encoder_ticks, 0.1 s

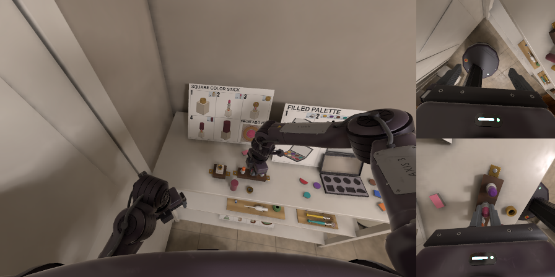R joints 77 26 -126 68 -47 3 -143, 507 -214 879, 0 0 -100, -98 -18 0, 16. L joints -25 13 -24 132 6 -104 53, 285 131 1014, 0 0 -100, 53 -85 0, 110. Torso joints 929. Base. Camera 130 -1 1632, 61 -1 -80, -1 -100 0
2926,2346,616,2826,1510,2082,415,16,1764,2199,1780,3552,2118,864,2649,110,929,0,0,2048

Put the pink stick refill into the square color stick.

2938,2355,618,2844,1502,2080,419,10,1764,2199,1780,3552,2118,864,2649,110,929,0,0,2048
